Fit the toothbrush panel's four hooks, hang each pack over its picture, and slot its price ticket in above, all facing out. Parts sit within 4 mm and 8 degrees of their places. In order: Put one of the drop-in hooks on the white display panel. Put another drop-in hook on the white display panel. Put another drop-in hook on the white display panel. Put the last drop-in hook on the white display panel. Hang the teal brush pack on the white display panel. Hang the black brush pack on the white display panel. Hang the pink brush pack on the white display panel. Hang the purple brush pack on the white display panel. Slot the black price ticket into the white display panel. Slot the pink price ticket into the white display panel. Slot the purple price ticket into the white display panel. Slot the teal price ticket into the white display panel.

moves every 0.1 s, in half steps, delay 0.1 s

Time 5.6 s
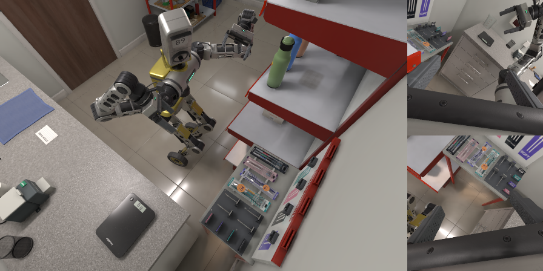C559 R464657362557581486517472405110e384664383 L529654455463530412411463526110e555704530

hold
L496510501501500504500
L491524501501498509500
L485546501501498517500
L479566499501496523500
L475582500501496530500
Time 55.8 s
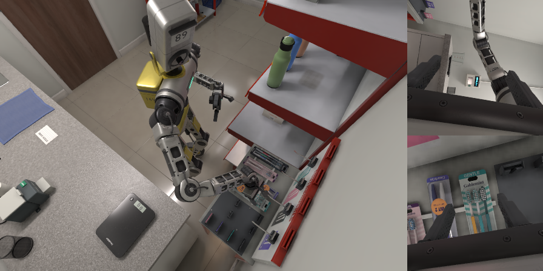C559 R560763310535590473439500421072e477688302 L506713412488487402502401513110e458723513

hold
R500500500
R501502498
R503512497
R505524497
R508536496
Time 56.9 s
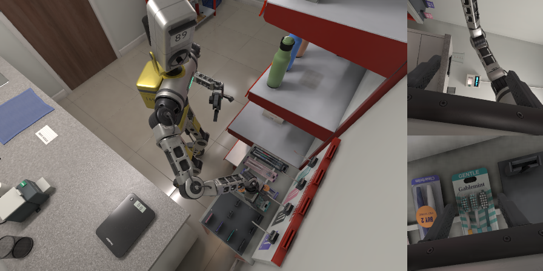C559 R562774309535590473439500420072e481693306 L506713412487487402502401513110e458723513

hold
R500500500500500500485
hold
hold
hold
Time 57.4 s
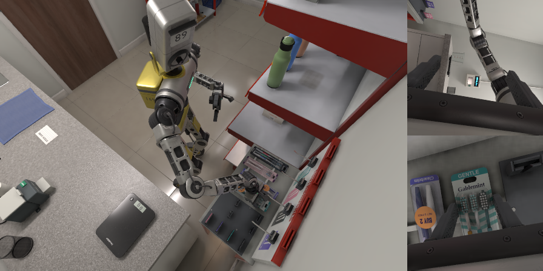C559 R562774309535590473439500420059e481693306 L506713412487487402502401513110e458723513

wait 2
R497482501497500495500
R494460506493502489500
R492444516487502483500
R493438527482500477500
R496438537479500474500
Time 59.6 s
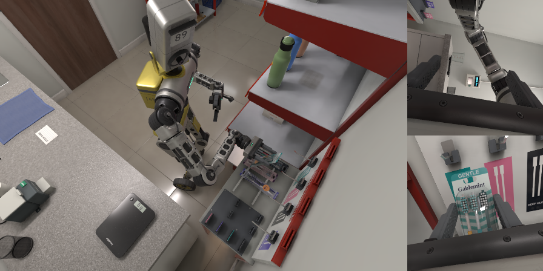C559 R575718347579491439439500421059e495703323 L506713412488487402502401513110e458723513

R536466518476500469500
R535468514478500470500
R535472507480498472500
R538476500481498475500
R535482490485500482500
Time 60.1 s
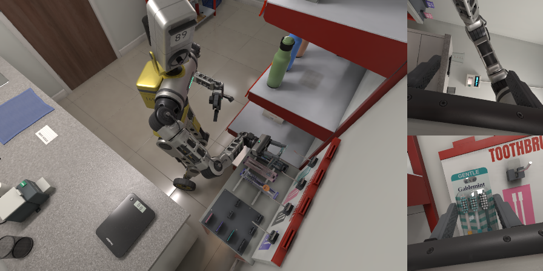C559 R585710350572458445439500421059e502703332 L506713412488487402502401513110e458723513

R527486488489500488500
R516492490
R506498496499500497500
hold
hold
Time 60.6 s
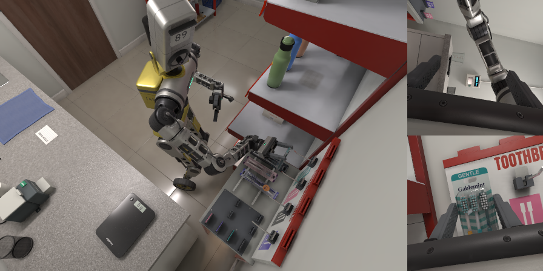C559 R589708348569451447439500421059e504702334 L506713412487487402502401513110e458723513

R508502494501500503500
R520506485e510492503
R528510478
R533512477
R531508475
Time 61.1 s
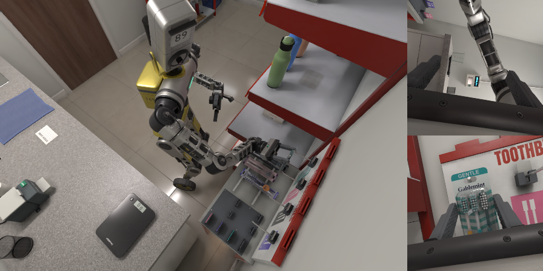C559 R595710344570452447439500421059e506702336 L506713412488487402502401513110e458723513

R531502476
R528500480
R522502484
R512502489
hold
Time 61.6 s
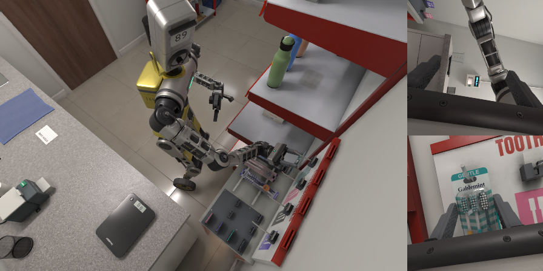C559 R601711339570452447439500421059e508701339 L506713412487487402502401513110e458723513

hold
hold
R500500500500500500515
hold
hold
hold
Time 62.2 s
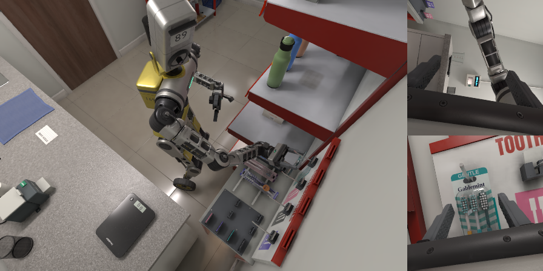C559 R601711339570452447439500421074e508701339 L506713412487487402502401513110e458723513

hold
hold
R486504510503500503500
R474510521506500506500
R468516527510500514500
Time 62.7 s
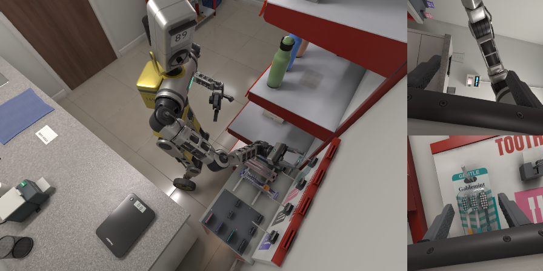C559 R598712341571455446439500421074e506702337 L506713412487487402502401513110e458723513

R470522528515500520500
R479526527517500525500
R486528523520500528500
R490530518522500528500
R492532516522500528500
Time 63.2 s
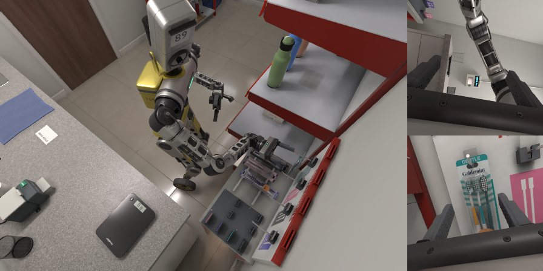C559 R593719348578482440439500421074e503703333 L506713412487487402502401513110e458723513

R494532517522500528500
R494532519522500528500e502498501
R494536519522500528500
R493538521522500528500
R495544522522500528500
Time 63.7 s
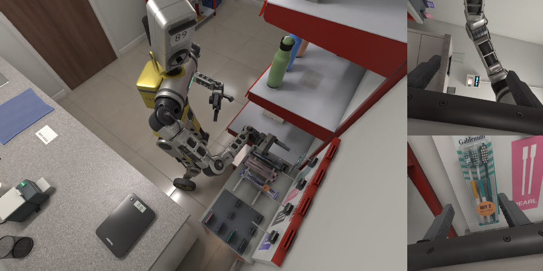C559 R591728353578515440439500421074e502703333 L506713412487487402502401513110e458723513

R494548523522500528500
R495554522522500530500
R498556520522500530500
R499554521522500528500
R499550521522500528500
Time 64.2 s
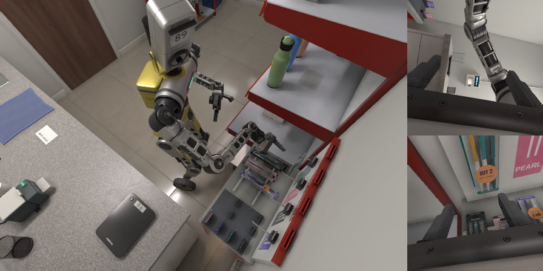C559 R590742359570547446439500421074e503705336 L506713412487487402502401513110e458723513

R501546517522500528500
R501544515522500528500
R502542513522500530500
R502540513522500530500
R502542513521500526500
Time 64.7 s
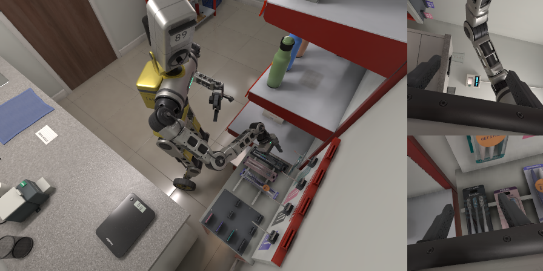C559 R590754363553574458439499421074e506705341 L506713412488487402502401513110e458723513

R503544509520500523500
R505540504513498517500
R504532499509498511500
R503520499504500506500
hold
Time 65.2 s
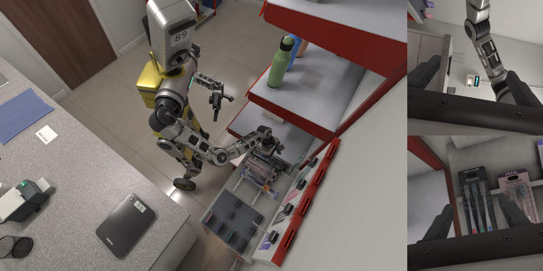C559 R591763364542585468439500421074e507705345 L506713412487487402502401513110e458723513

hold
hold
R501512498
R503524497
R506538494
R509542492
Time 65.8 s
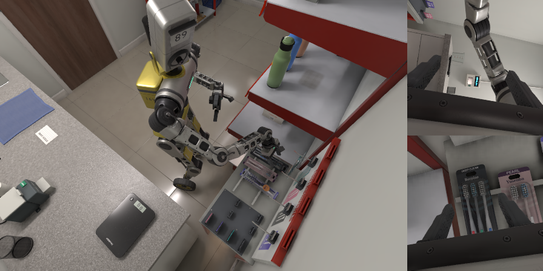C559 R592767363542585468439500421074e508706347 L506713412487487402502401513110e458723513

R508540494
R505528497
R501514498
R500504500
hold
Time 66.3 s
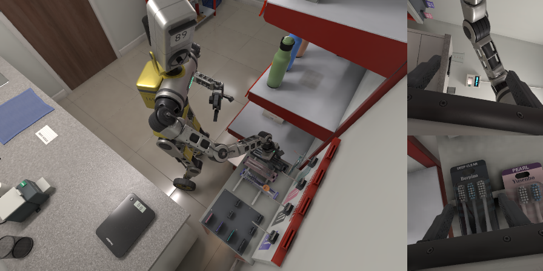C559 R593774362542585467439500421074e508707350 L506713412487487402502401513110e458723513

R500500500500500500485
hold
hold
hold
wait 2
R497482501497500495500
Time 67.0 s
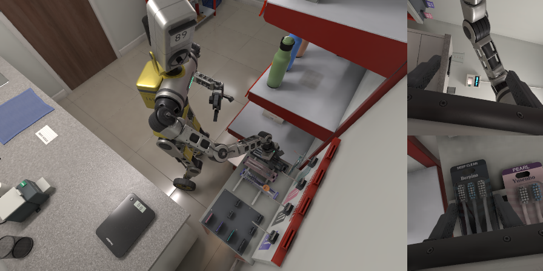C559 R593774362542585467439500421061e508707350 L506713412487487402502401513110e458723513

R491460501493500489500
R476440496487500483500
R461428489482500477500
R447422483478500472500
R439422476476500469500
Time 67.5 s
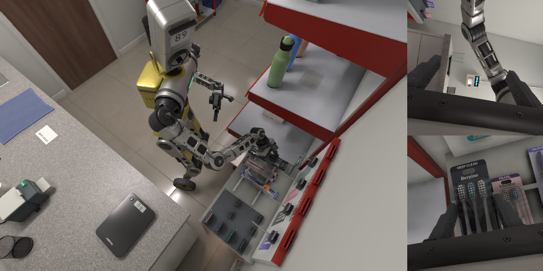C559 R585758360556571458439500420061e501708337 L506713412487487402502401513110e458723513

R436424471476502469500
R438428465476502471500
R442434458476500471500
R445440450476500469500
R448446441476502469500e457482444
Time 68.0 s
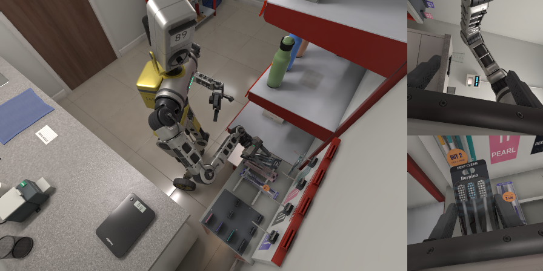C559 R569740351572543445440500420061e489707322 L506713412487487402502401513110e458723513

R450450435476502469500e455476445
R454456428476500469500
R455460426476500469500
R457462425476502471500
R459462427476502471500
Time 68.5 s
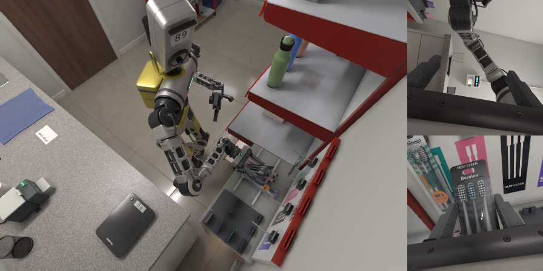C559 R557728332579509439439500421061e476700308 L506713412487487402502401513110e458723513

R465466432476500469500
R473466434476500469500
R482468439476500469500
R487470443476502469500
R490472446476502469500
